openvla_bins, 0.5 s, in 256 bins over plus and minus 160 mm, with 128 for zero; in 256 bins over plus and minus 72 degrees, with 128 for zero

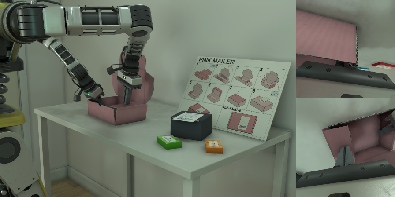R -91 10 1404, -15 91 38, -58 -40 71, 5. L -208 44 1578, 44 75 49, -60 -16 78, 9. Base. Camera 1172, 0 -98 -19

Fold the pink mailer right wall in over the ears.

124 127 135 120 129 122 17 128 128 128 128 128 128 16 128 128 128
